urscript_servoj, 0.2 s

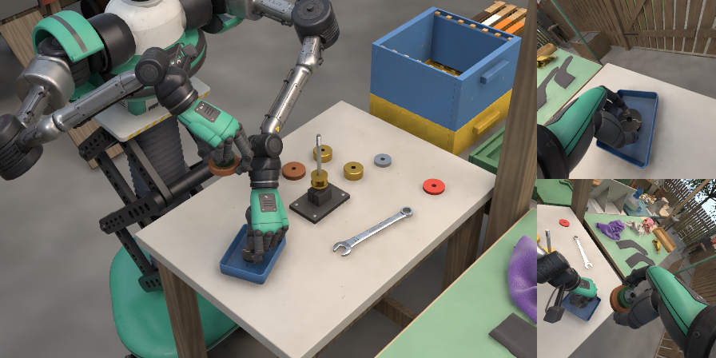R joints 91 57 -57 108 -99 84 -157, 518 -188 1116, -1 0 -100, 90 43 0, 50, tips 15 13 125, 24 78 125, 6 78 126, -10 43 56, -22 42 51. L joints 99 11 -113 86 64 -36 67, 513 -136 843, -12 -20 -97, -87 50 1, 28, tips 15 -17 124, 15 -75 125, 7 -45 63, -10 -42 56, -22 -42 51. Torso joints 241. Base. Camera 1348 -825 1941, -57 51 -64, 70 71 -6
servoj([1.5932, 1.0013, -0.9914, 1.8836, -1.7261, 1.4617, -2.7462]) # right
rq_move(122) # right
set_thumb([0.015, 0.013, 0.125]) # right
set_index([0.024, 0.078, 0.125]) # right
set_middle([0.006, 0.078, 0.126]) # right
set_ring([-0.010, 0.043, 0.056]) # right
set_little([-0.022, 0.042, 0.051]) # right
servoj([1.7217, 0.1918, -1.9707, 1.4929, 1.1235, -0.6209, 1.1733]) # left
rq_move(182) # left
set_thumb([0.015, -0.017, 0.124]) # left
set_index([0.015, -0.075, 0.125]) # left
set_middle([0.007, -0.045, 0.063]) # left
set_ring([-0.010, -0.042, 0.056]) # left
set_little([-0.022, -0.042, 0.051]) # left
set_torso([0.241])
set_base([0.000, 0.000, 0.0000])

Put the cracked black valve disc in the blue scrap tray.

servoj([1.5940, 1.0008, -0.9912, 1.8833, -1.7257, 1.4625, -2.7460]) # right
rq_move(162) # right
set_thumb([0.016, 0.032, 0.122]) # right
set_index([0.023, 0.069, 0.124]) # right
set_middle([0.006, 0.067, 0.123]) # right
set_ring([-0.010, 0.044, 0.055]) # right
servoj([1.7131, 0.1883, -1.9725, 1.4876, 1.1108, -0.6173, 1.1795]) # left
rq_move(222) # left
set_thumb([0.017, -0.037, 0.120]) # left
set_index([0.017, -0.054, 0.120]) # left
set_ring([-0.011, -0.042, 0.056]) # left
set_little([-0.021, -0.042, 0.051]) # left
set_base([0.000, 0.000, 0.0001])
